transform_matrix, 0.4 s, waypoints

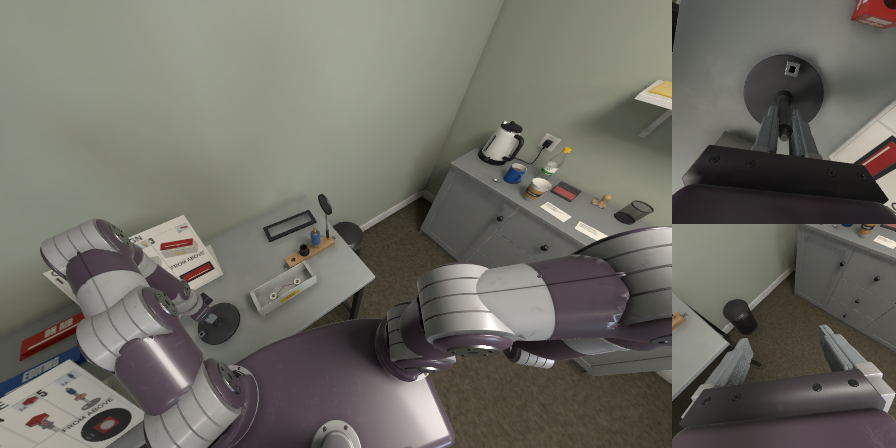R 144 -461 312, 67 -38 -64, -41 -90 10, 94. L 353 351 92, 1 0 -100, 75 67 1, 19. Base. Camera 14 -19 919, 59 -16 -79, -27 -96 0
right matrix: 0.622 -0.413 0.665 0.144 -0.197 -0.905 -0.377 -0.461 0.758 0.103 -0.644 0.312; gripper: 0.094
left matrix: -0.666 0.746 0.005 0.353 0.746 0.666 0.003 0.351 -0.002 0.006 -1.000 0.092; gripper: 0.019
base: 0.000 0.000 0.000

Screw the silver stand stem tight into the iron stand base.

right matrix: 0.622 -0.413 0.666 0.144 -0.197 -0.905 -0.377 -0.461 0.758 0.103 -0.644 0.312
left matrix: 0.134 0.991 0.010 0.354 0.991 -0.134 0.005 0.351 0.006 0.009 -1.000 0.091; gripper: 0.000
